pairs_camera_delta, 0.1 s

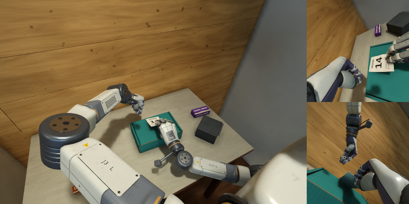R 25 119 799, -32 -19 93, -22 -94 -27, 0, tips 15 42 124, 21 54 125, 4 52 125, -12 47 121, -27 49 110. L -79 53 830, 0 75 67, -54 56 -63, 0, tips 14 -41 124, 21 -51 126, 4 -50 125, -12 -51 122, -27 -53 109. Base. Camera 743, 0 -75 -66

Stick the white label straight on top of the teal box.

R: position x=+3 y=+16 z=+3 thumb thumb_x=+1 thumb_y=+9 thumb_z=-3 index index_x=-1 index_y=-7 index_z=-3 middle middle_x=+0 middle_y=-4 middle_z=-2 ring ring_x=+0 ring_y=+0 ring_z=+0 little little_x=+0 little_y=+0 little_z=+0 | L: position x=+0 y=+0 z=+0 thumb thumb_x=+1 thumb_y=-4 thumb_z=-1 index index_x=-1 index_y=+3 index_z=-1 middle middle_x=+0 middle_y=+1 middle_z=+0 ring ring_x=+0 ring_y=+0 ring_z=+0 little little_x=+0 little_y=+0 little_z=+0 | base forward=+0 left=+0 turn_left=+0.0
